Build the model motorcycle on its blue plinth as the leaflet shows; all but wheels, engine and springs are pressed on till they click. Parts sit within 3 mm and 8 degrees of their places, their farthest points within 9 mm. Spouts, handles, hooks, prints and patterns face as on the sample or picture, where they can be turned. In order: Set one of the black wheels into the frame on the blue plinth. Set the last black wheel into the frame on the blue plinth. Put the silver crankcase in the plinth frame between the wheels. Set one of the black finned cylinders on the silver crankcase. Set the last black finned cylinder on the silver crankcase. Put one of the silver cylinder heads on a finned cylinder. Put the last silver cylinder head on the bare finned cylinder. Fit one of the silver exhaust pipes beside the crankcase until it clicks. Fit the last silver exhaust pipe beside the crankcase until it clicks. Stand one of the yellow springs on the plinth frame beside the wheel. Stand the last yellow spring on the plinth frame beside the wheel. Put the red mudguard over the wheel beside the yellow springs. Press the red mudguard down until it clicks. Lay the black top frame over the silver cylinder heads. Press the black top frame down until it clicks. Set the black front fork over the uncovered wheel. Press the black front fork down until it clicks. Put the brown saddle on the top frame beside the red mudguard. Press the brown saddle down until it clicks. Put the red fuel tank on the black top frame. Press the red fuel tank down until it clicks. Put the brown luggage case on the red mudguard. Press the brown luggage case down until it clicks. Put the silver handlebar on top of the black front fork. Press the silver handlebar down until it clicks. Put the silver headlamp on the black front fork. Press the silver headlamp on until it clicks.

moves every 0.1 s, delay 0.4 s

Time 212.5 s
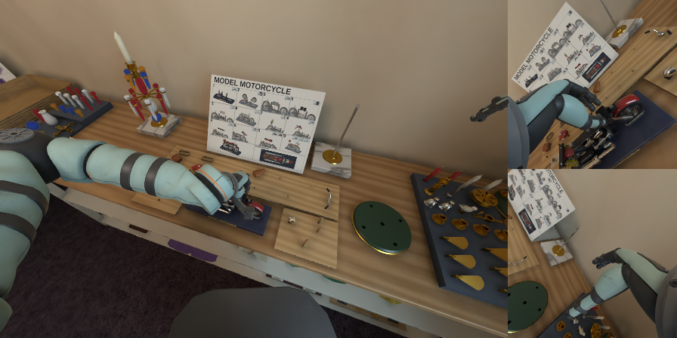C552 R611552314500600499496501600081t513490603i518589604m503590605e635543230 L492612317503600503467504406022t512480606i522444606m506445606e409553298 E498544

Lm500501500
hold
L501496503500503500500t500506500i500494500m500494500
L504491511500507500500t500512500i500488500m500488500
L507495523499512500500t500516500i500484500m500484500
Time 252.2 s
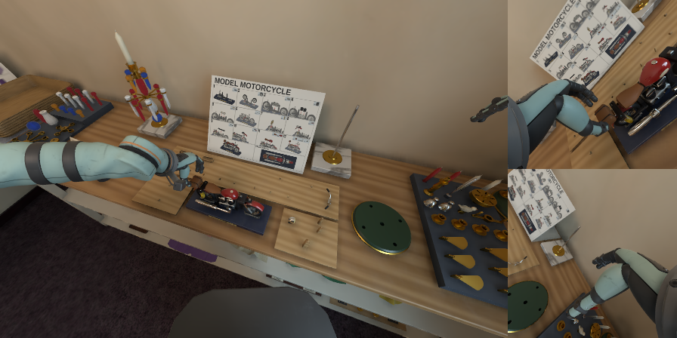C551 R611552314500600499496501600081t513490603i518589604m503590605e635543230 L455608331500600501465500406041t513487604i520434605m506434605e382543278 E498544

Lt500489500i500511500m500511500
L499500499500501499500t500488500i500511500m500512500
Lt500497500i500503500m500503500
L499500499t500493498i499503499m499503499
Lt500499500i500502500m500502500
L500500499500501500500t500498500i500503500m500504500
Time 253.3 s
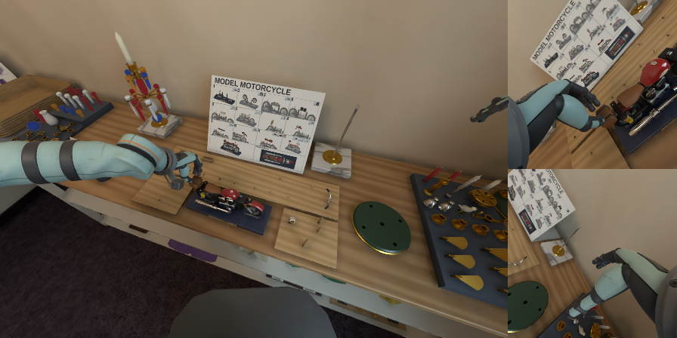C551 R611552314500600499496501600081t513490603i518589604m503590605e635543230 L455608331500600500463500407016t513475604i520447605m506447605e382543278 E498544

L499509499t499506502i501497501m500497501
L499509499
L498512499t499507503
L498516499t499509503i501495502m500498502
L497516500t499510503m501497502
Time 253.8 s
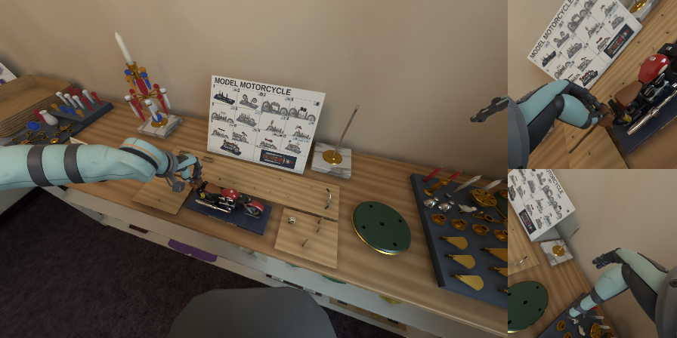C551 R611552314500600499496501600081t513490603i518589604m503590605e635543230 L455611331500600500463501407003t513467602i520452604m505451604e382544278 E498544

Lt499512503i501494502m501497502
Lt499513503m501496502
Lt499514504i501493503m501496503
L497514499t499515504i501492503m500495503
L498508499t499517504i501491503m500494503
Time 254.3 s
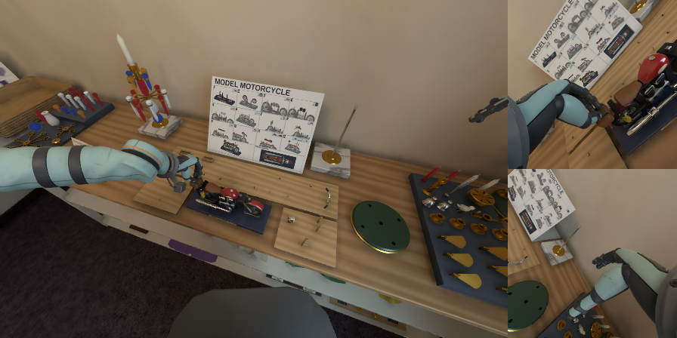C551 R611552314500600500496500600081t513490603i518589604m503590605e635543232 L455611333501600502463502407003t513466603i520452604m505451604e382546280 E498544

L498500499499499500500t500518503i501490503
L499493499t500519503m501494503
L500488498500499501500i501493501
L500488497t500499499i500501499m500501499
Lt500491498i500505498m499503498
Lt500490498i500506498
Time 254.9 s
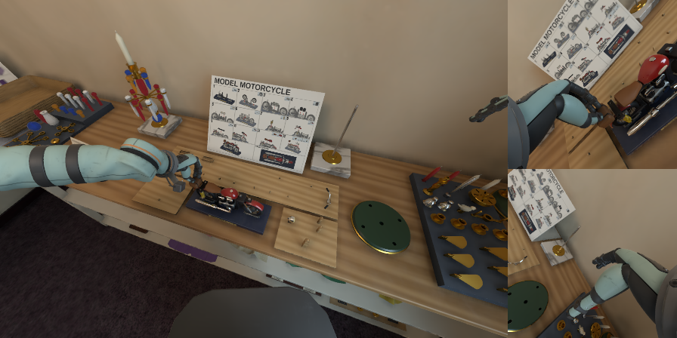C551 R611552314500600499496501600081t513490603i518589604m503590605e635543231 L455610331500600501464501407012t513473605i520448606m505448606e382545278 E498544

Lt500493499m500502499
hold
hold
hold
L500499499
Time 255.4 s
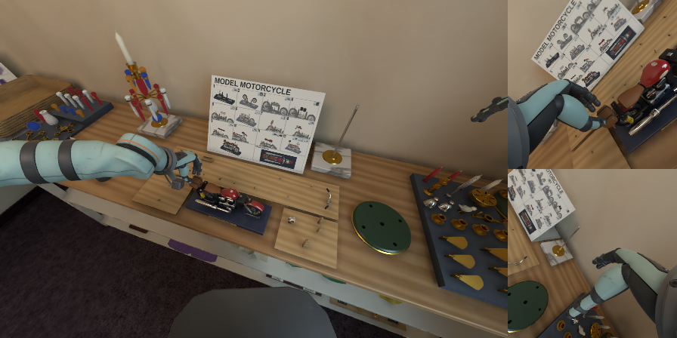C551 R611552314500600500496500600081t513490603i518589604m503590605e635543230 L455607331500600501465500406017t513477605i520447605m505447606e382543278 E498544

hold
hold
L499499500
hold
L499497499500504500500
L499492499500511500500
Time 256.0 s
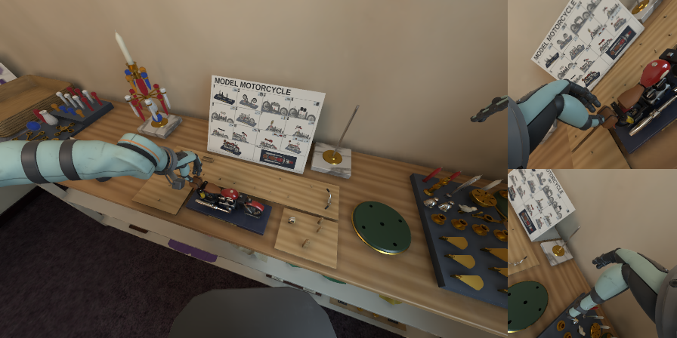C551 R611552314500600499496501600081t513490603i518589604m503590605e635543230 L455607331500600501464500407013t513474604i520448605m506448605e382543278 E498544

L499491499500519499500
L499494498500528499500e497489494
L499497498499533500500
L499498500500534500500
L500498500500531499500
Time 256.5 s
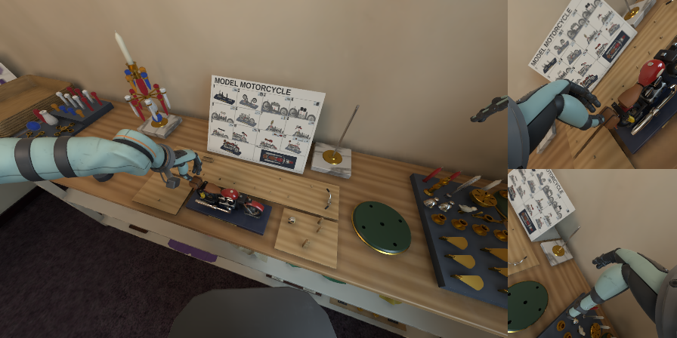C551 R611552314500600499496501600081t513490603i518589604m503590605e635543230 L455605331500600500454500411013t513474604i520448605m506448605e381542277 E498544

L500498500500526499500
L500499499501519500500
L500499498
L499499498500502500500
hold
